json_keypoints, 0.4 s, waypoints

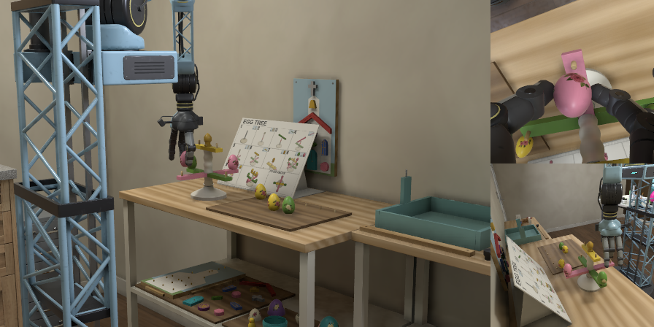R 543 468 156, 1 0 -100, 26 96 0, 38, tips 0 -32 176, 30 96 176, 0 29 178, -30 96 176. Camera -668 -1558 527, 58 80 -16, 81 -59 -1
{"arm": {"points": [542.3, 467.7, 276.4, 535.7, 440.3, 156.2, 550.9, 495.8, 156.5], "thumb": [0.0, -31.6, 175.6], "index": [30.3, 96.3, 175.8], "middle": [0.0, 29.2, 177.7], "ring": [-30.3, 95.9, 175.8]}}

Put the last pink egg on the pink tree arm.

{"arm": {"points": [529.2, 472.0, 268.2, 524.7, 452.1, 148.0, 536.0, 492.9, 148.3], "thumb": [0.0, -27.7, 174.6], "index": [30.3, 96.3, 175.3], "middle": [0.0, 21.3, 175.7], "ring": [-30.3, 96.2, 175.6]}}
